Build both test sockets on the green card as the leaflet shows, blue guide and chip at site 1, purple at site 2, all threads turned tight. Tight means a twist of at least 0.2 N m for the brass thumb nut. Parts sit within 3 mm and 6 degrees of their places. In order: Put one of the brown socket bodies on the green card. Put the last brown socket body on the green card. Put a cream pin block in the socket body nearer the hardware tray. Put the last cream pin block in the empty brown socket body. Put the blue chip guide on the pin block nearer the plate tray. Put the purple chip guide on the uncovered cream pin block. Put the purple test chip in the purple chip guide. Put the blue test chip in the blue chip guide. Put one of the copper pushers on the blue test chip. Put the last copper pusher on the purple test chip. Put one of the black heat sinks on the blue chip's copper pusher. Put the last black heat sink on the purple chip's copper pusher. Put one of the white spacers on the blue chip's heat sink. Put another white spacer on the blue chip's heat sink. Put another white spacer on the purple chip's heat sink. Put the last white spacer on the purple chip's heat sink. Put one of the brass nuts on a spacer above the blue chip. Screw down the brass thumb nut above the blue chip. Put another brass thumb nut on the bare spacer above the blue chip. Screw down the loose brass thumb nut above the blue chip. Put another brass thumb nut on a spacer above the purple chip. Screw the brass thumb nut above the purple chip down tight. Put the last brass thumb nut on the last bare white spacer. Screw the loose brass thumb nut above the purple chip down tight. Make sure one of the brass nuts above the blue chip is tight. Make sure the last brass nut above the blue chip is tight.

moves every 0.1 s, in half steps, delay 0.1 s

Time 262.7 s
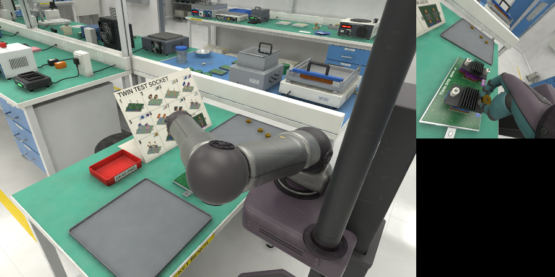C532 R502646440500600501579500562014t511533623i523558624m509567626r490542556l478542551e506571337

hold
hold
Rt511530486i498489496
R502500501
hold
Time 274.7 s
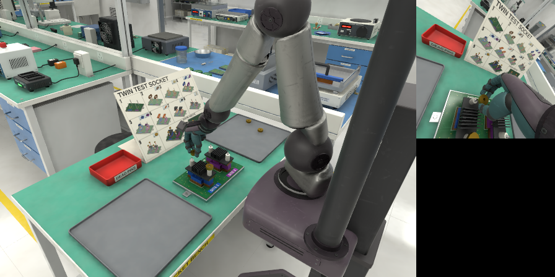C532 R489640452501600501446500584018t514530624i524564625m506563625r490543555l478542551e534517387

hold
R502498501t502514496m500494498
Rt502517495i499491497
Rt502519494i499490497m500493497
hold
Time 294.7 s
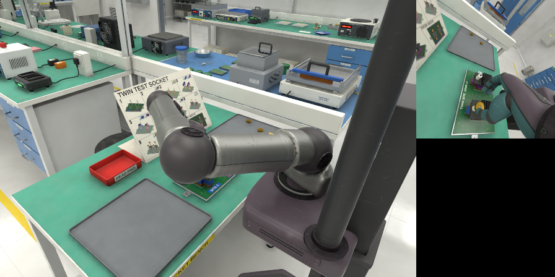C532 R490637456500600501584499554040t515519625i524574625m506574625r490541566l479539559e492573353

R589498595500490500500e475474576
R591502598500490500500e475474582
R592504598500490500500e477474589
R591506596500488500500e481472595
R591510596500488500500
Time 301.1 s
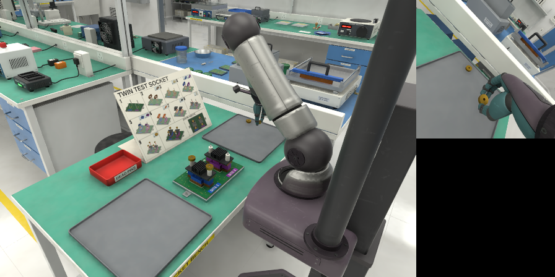C532 R558648525500600500540500592018t515530624i524563625m506563625r490542556l478541551e523538442

R438464389500450500500
R438464389499450502500
R438464387499450502500
R438464387497450501500
R436464386500450500500
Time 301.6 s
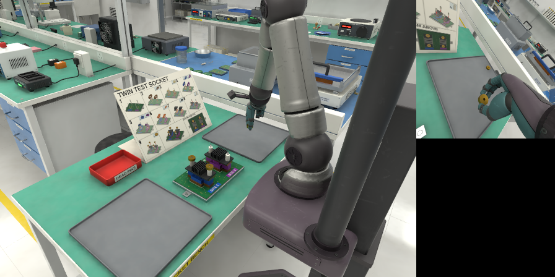C532 R545641502500600501506499600018t515530624i524563625m506563625r490543556l478541551e544519425

R436468386500450500500
R436474386499450502500
R436486386497450501500
R438500387497452501500
R439514391498454499500
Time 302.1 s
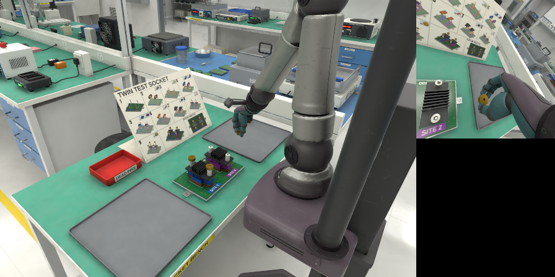C532 R532636479500600501470500595018t515530624i524563625m506563625r490543556l478541551e559512408

R444522400499458502500
R452522419499464502500
R463520438499472502500
R477512462
R488506481497492501500
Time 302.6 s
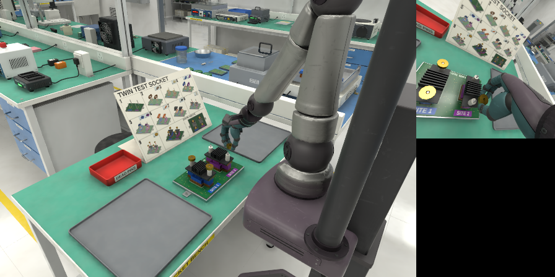C532 R522640462500600501446499584018t515530624i524563625m506563625r490543556l478541551e564511404

hold
hold
hold
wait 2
R502500501
R501502503
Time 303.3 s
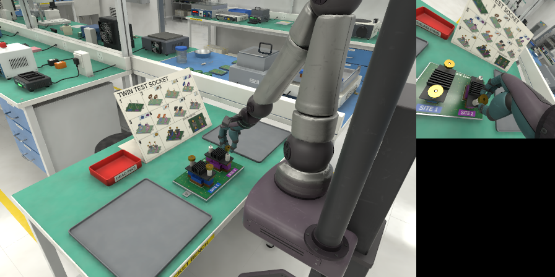C532 R521640460500600500444500583018t515530624i524563625m506563625r490543556l478541551e564511405

hold
hold
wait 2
R502500501
R502504501
R502508501
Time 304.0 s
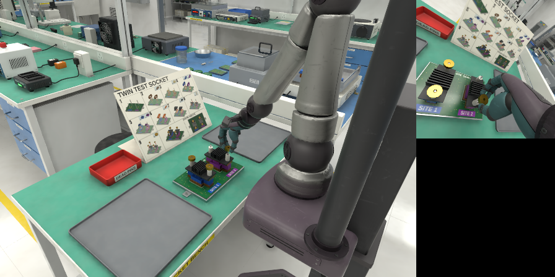C532 R521641460500600500444500583018t515530624i524563625m506563625r490543556l478541551e564512406

R500510500
R500512500
R500512500
R501512498
R503510499
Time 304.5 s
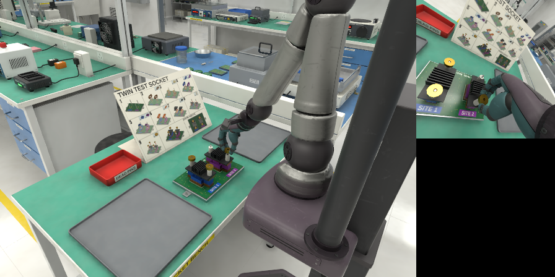C532 R521643460500600500444500583018t515530624i524563625m506563625r490543556l478541551e563512409

R502508501500510500500
R502506501500526500500
R500502500500542500500
R500500500500548500500
R503500499500538500500
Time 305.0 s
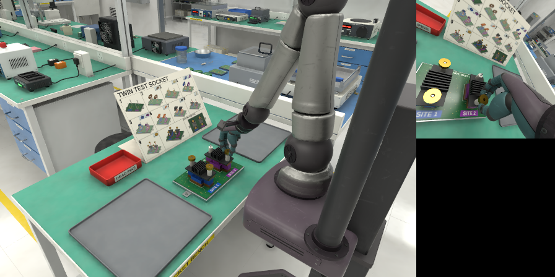C532 R521644460499600500457500590018t515530624i524563625m506563624r490543556l478541551e559512410

hold
hold
R502500501
hold
hold
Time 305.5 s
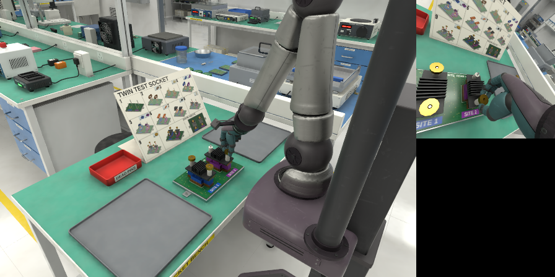C532 R521644460499600500469500595020t514529624i524564625m506564625r490543556l478541551e556512408

Rt502510497i499494498m500496498
Rt500501500i500499500m500499500
Rt500498500i500502500m500502500
Rt500496500i500504500m500504500
Rt500491500i500510500m500510500r500499502l500499501
Rt501489500i500513500m500512500l500499503
Rt501492500i500509500r500498506l500499503
Ri499503500m500504500r500499504l501499506
Rl500500504
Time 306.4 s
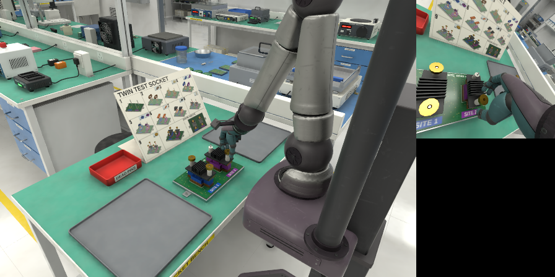C532 R521644460500600500469500595044t515518624i524577625m506576625r490541560l478540554e556512408

Rr500500502l500500503
R492502506r500500502l500500502
R471506522r500500502
R457508538501500498500r500500502
R457506549r500500502l501500501
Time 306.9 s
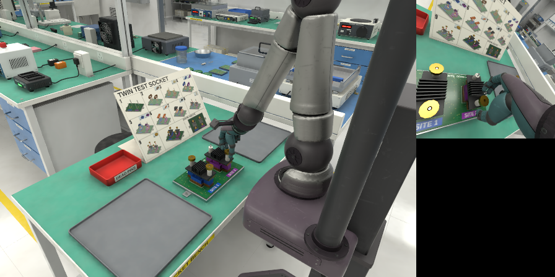C532 R519645461499600500469500595044t515517624i523576625m506577625r490541564l478540558e555513409

R476502551r500500502
R505500553t499504500l501499501
R530498542t498506500
R550498522t496506500
R554498496t492503500
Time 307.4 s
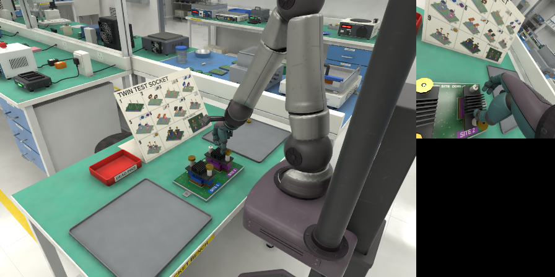C532 R515646471500600500469500595045t521517624i523576625m506577625r490540566l479539560e550515416

R545500469t491499500
R523502453t493494500
R496502450t497492500
R474500459t500491500
R459500477t503494501
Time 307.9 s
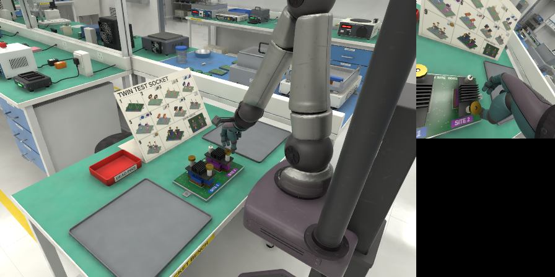C532 R522646467500600500469500595041t509521624i523576625m506577625r490540566l479539560e555513413

R456500499t507496501
R462500525t509501501
R477498541t509506500
R501498551t507509500
R527498544t503511500
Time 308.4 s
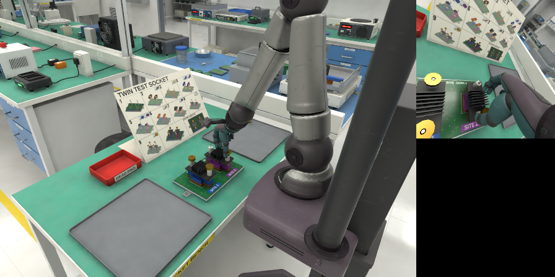C532 R514646467501600500469500595053t516508625i523576625m506577625r490540566l479539560e551514414

R549498524t499510500
R554498498t495507500
R545500469t493502500
R523502453t491496500
R499502449t493491501
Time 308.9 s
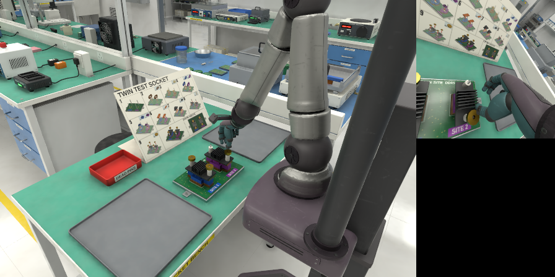C532 R521645471500600500470500595033t520528623i523576625m506577625r490540566l479539560e554514415

R477502456t497486501
R459502473t502486501
R453500496t507488501
R458500523t511495501
R477500541t511503501
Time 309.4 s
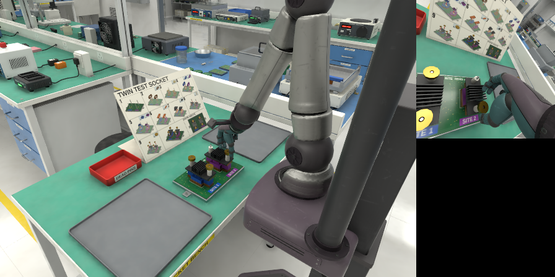C532 R517646464500600500469500595051t507510623i523576625m506577625r490540566l479539560e553514413

R502498549t508508501
R528498542t504511501
R547498523t499511500
R554498498t496509500
R546500472t490503500
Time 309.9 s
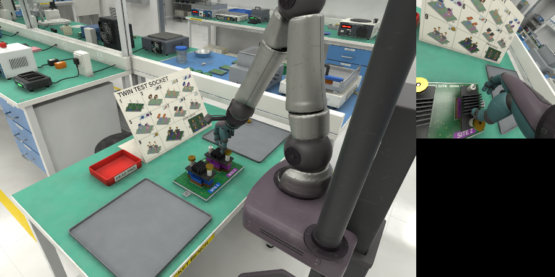C532 R518646472500600500470500595040t526521624i523576625m506577625r490540566l479539560e553514416

R526500452t491496501
R500502447t490490501
R478504454t495485501
R459504471t500483501
R453502494t506485502
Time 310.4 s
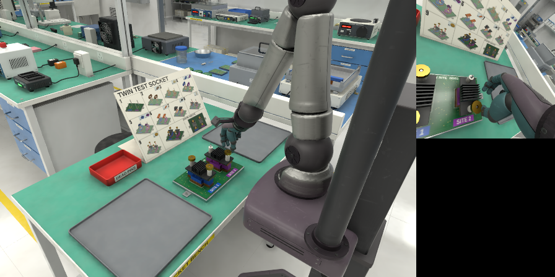C532 R521645466500600500470500595035t506526623i523576625m506577625r490540566l479539560e555513413

R456500523t510493501
R475500540t511501501
R502498549t509506501
R527498544t505511500
R547498523t500513500
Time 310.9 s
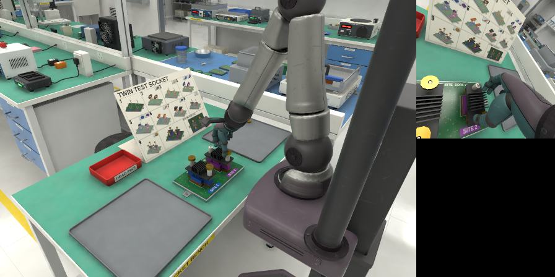C532 R514646469501600500469501595056t519505624i523576625m506577625r490540566l479539560e550515415

R553498500t496512500
R548500472t489506500
R527500454t487498501
R502502448t489490501
R475504455t493485502
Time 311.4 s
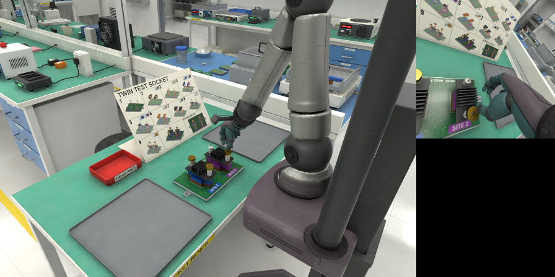C532 R522645470500600500470500595030t518531622i523576625m506577625r490540566l479539560e555514415

R459504473t499483502
R454502499t505485502
R459500526t510493501e483508524
R480498544t513501501e492508529
R508498554t512509501
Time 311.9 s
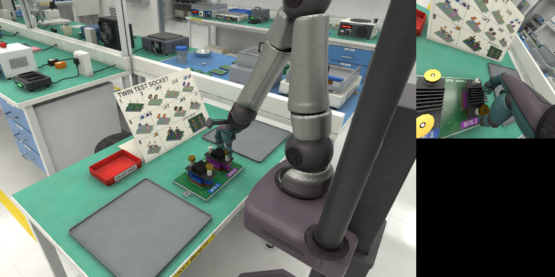C532 R516646465501600500469500595057t506504624i523576625m506577625r490540566l479539560e552514414

R537498545t507515500
R561498520t500519500
R562498486t496519500
R543498458t487517500
R514498450t479511501
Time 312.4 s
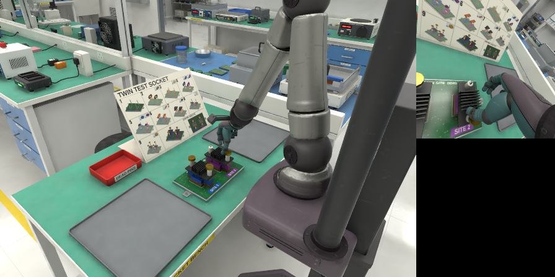C532 R520646470500600500470500595043t542519622i523576625m506577625r490540566l479539560e556514416

R483500458t474502502
R465500479t473493503
R461502503t475487503
R470502525t477483502
R491502543t477484500
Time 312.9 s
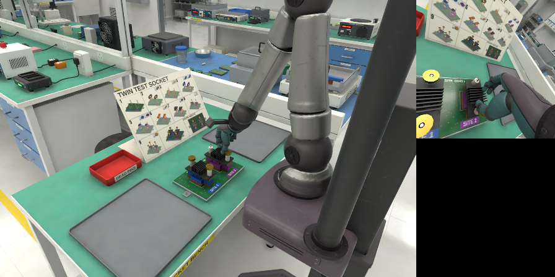C532 R516645465500600500470500595030t522531622i523576625m506577625r490540566l479539560e553514414

R517500548t480488499
R549500543t481493498
R570498518t480500497
R574500482t476501497
R548500443t484496497
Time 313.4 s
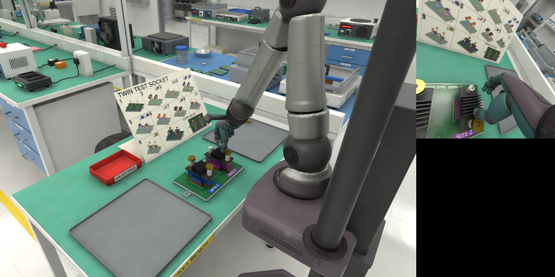C532 R518646473500600500471500596043t511518624i523576625m506577625r490540566l479539560e553514418

R501498424502498501500t510502501
R476500430t516503502
R474500453500500500500t516503502
hold
hold
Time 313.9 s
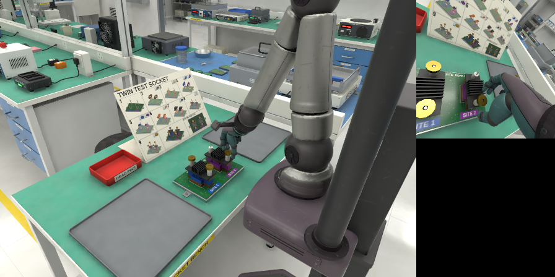C532 R521646461500600501470500595045t512516624i523576625m506577625r490540566l479539560e556513412

hold
hold
R502498501500502500500t500510500i500490500m500490500
R502498501500504500500t500511500i500489500m500489500
R501498498500506500500t500511500i500489500m500489500
R501500498500506500500t500510500i500489500m500489500
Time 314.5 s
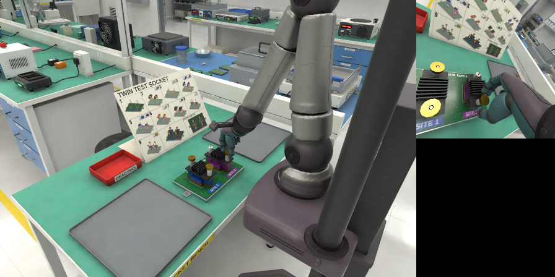C532 R520646460500600500470500596030t515524624i523568625m506569625r490540566l479539560e556513411

R501500498500506500500t500509500i500496500m500499500
R503500499500506500500t500499500i500499500m500499500
R503500499500506500500t502511496i499495498m500493497r500500499l500500499
R502500501500510500500t503523490i498488495m500486494r500500497l500500497
R501500503500530500500t504532485i497483493m499482491
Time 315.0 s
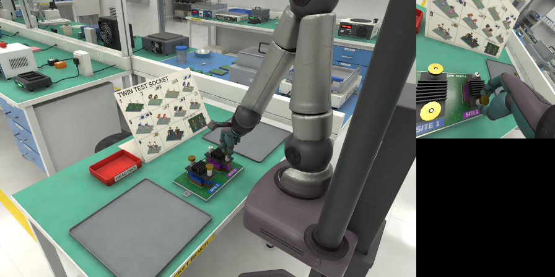C532 R520645460500600500475500597020t515530624i524563626m506566626r490540566l479539560e555513411

R501500503500554500500t504531486r500500497l501500497
R501498503500576500500t505532486m499482492r500500497l501501497
R501498503500592500500
R504500501500602500500t509532486i498486495r500500497l500500498
R504500501500606500500t510533486r500501497l500500498
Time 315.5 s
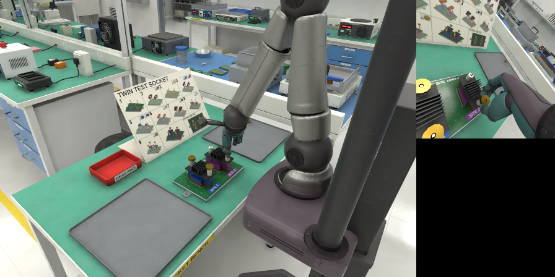C532 R520646460500600500518500598016t510531623i523559624m506565625r490540561l479540555e548514414

R504500499498608499500
R504498499498610499500t512533486m499481492r500501498l500501498
R506498500498610499500
R506500500498610499500t515532486r500501498
R507500498498598499500t517531487i496488495l500501499
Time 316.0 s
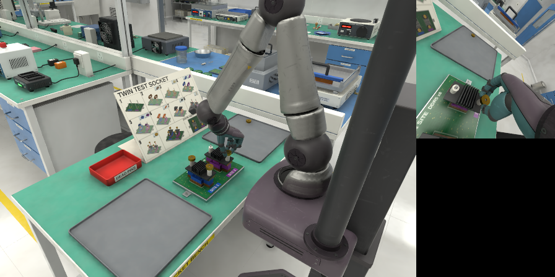C532 R520646461500600500576500565015t507532623i525558624m508566625r490541558l479540552e541518420

R505500498498578499500
R506500494498556499500t512528488i497491497r499501499l500501499
R508500490498544499500t500526489i497490496m497480492
R502498488499538502500t494513494m497483493
R498498489500536500500t493508497m498485494
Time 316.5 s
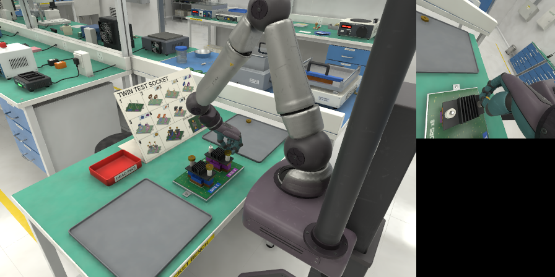C532 R521646462500600500599500517000t525549618i523555624m508562625r490542556l478542551e536522427

R498500489500546500500t493507497i499491497m499486494
R498500489500568500500t493506498i499491497m499486495
R498500489499574502500t493505499i499491497e502518537
R496502488497554501500t493503499i499492497m498487495e506514530
Rt492502500i500493498m498487495r500501500e506508519
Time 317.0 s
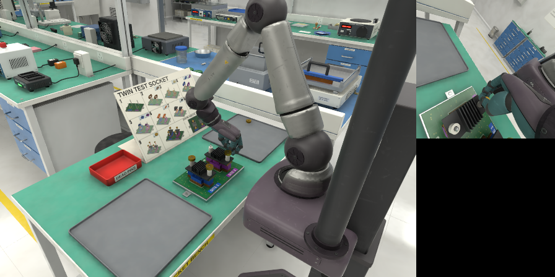C532 R521645462501600501598499479000t525548619i522556625m508564626r490543556l478542551e535524432

R493502489t492500501i500494498m499489496
R493502489499502502500t491499501i499495498
Rt491497501i499496498m499490496
Rt493496501m499491496
R498502495499498502500t492491503i500500499m499495497r500499501l500499501
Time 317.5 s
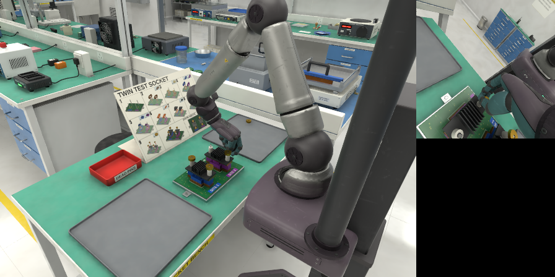C532 R522645462501600500595499467000t526547620i524557625m507563627r490543556l478542551e536525434

R500502500499496502500t491482504i500509500m499503498r500498505l501498505
R502502501499494502500t490475505i501512500m499510499r500499506l500499505
R500502500502492501500t489473505i500515501m499511500r500498508l501499507
R496502501502492501500t487470505
R490504499501492503500t485468504l501499503
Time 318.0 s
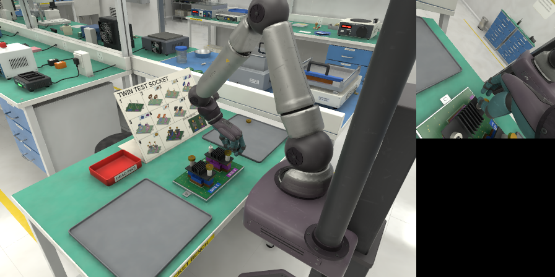C532 R523645462501600500595499469016t524540620i524570625m506572625r490541564l478540558e537525434

R486504493499492502500t483465503
R486504486500490500500t485473500r500500501
R495500490500460500500t500501500m501499500
R500498494502424501500t506512501
R501498496502392501500t507514501
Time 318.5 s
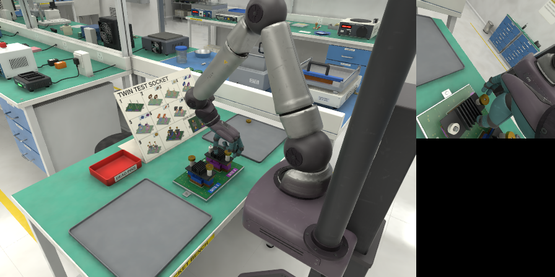C532 R520646460500600500599500488046t511512624i524573626m507573625r490540566l479539559e536524431

R501498498502378501500
R500498500500374500500
R500498500500374500500
R501498498500374500500
R501498498500374500500
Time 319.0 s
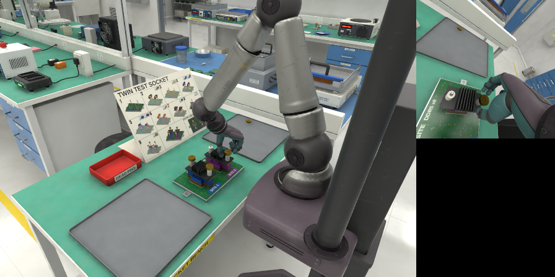C532 R520646461500600500578500562038t515520625i524573626m507573625r490540566l479539559e541519423

R503498499502376501500
R503498499502378501500
R503498497500390500500
R501500496500402500500
R503500497500414500500e544492490
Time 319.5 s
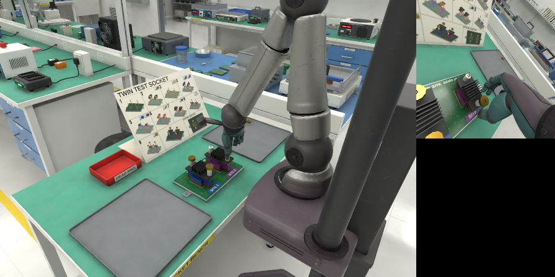C532 R520645461500600500505500600038t515520625i524573626m507573625r490540566l479539559e551514413

R503500497500436500500
R504500495499462502500
R503498497499484502500
hold
hold
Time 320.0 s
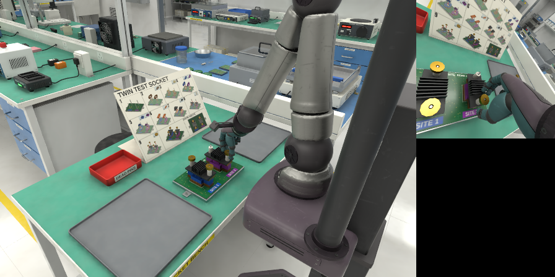C532 R520646460500600500470500595038t515520625i524573626m507573625r490540566l479539559e557513412

hold
R500500500500502500500t500507500i500492500m500493500
R500500500500504500500t500512500i500487500m500488500
R500500500500506500500t500512500i500487500m500488500
R502500501500506500500i500493500m499499500
R503500499500506500500t501505498i499496499m499496498
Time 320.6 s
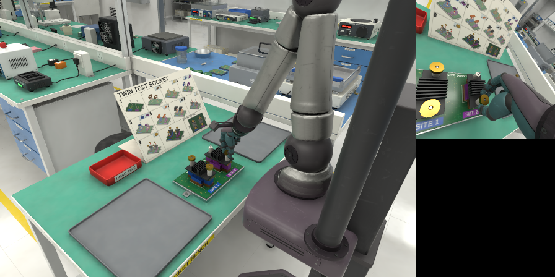C532 R520645460500600500472500596020t515529625i524563626m507565627r490540566l479539559e557513412

R503500499500510500500t502518493i498491496m499489495r500500498l500500498
R500500500500530500500t503527489i497486494m499484493r500500497
R499500502500554500500t503523492i498487496m500487495l501500497
R501498503500576500500t504525490i498486495m500486494r500500497
R501498503500592500500t506529489i497486495m500485494r500500497l501501497
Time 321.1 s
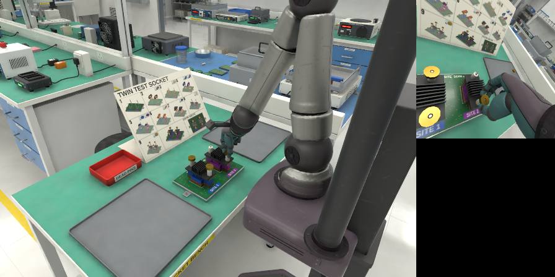C532 R520646460500600500485500599017t512530624i524561625m506564625r490540564l479539557e555513412

R504500501500602500500t509533486i497486494m499483492
R504500499498606499500t512534485m498482492r500500497l500500498
R505500498498598499500t516533486m498483492l500500498
R503498497498578499500t518531487r500501497l500500498
R503498497498556499500t521530488l500501498
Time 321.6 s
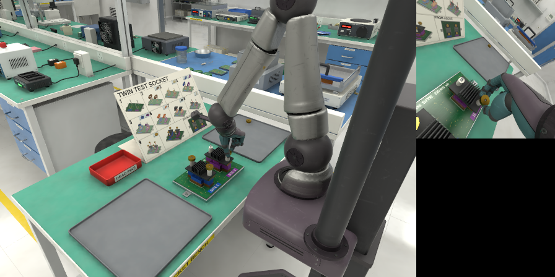C532 R520646461499600501551500586014t503532622i525558624m507564625r490540560l479540554e546516418

R501498498498544499500t522528489r500501498
R503498499498538499500t519528489m499483493r500501498l500501499
R504500499498538499500t515528489l500501499
R504498499500538500500m499482492r499501499
R503498499500496500500t515527489r499502499
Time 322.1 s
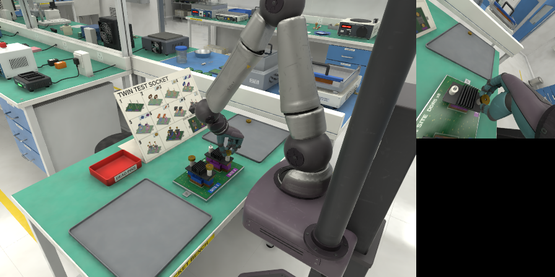C532 R520646461500600500576500565015t511532623i526559624m506565626r490541556l478541551e542518422

hold
hold
hold
hold
Rt512522492i496489496m501486494
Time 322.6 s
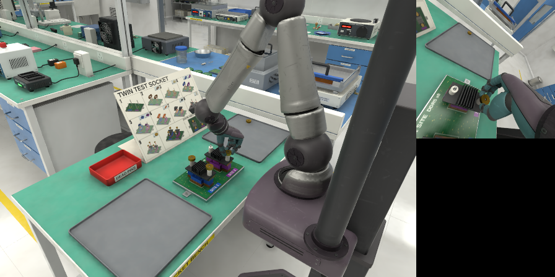C532 R520646461500600500575500566015t513532624i526559625m505565626r490543556l478541551e542518422

R503498499500498500500t505509498i498496499m500494498
R503500499500496500500t500499500i500501500m500501500
R503500499500494500500t500497500i500503500m499503500
R503500499500494500500t500495500i500505500m500504500
R503498499499494502500t502489500i501512500m500510499r500499502l501498502
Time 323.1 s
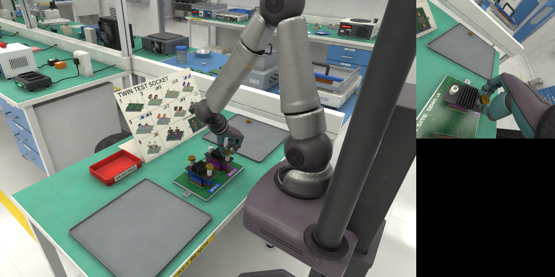C532 R520646460500600500574500567019t512530624i526561625m505567626r490543556l478541551e542518422

R502498501i500513499m501508499r500498506l501498505
Rt502494500i498510500m501503499r500499504l501498505
Ri497503500r500499503l500499503
Rt501500501i498499501r500498504l500500502
Rm501499500l500500502
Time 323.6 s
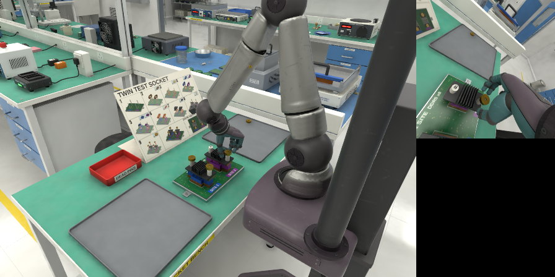C532 R520646460499600499572501569040t514520624i524575625m506574625r490541561l479539556e543518421

hold
R503484499t501499500i500501500m500501500r500500502l501500502
R502458501500498500500
R509440518r500501501
R519438549502496501500r500501501l500500501
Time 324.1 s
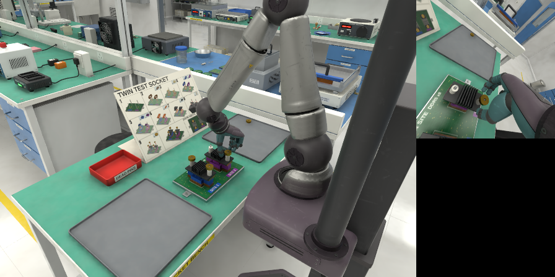C532 R520642461500600500572501570041t515519625i524575625m506575625r490539565l479539559e547516418

R529456580
R537480604500496500500
R542500617500496500500
R544512622501496498500
R544520622503494499500
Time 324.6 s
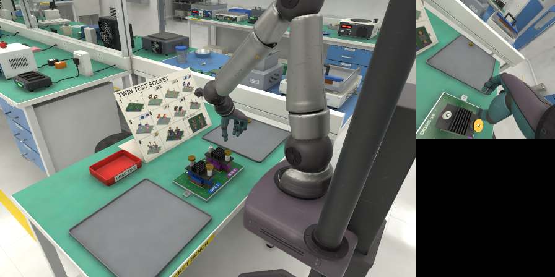C532 R525636476499600499570501571041t515519625i524575625m506575625r490540566l479539560e550515419

R542526621
R543528619502494501500
R541530618
R543530619502496501500
R543532619502496501500
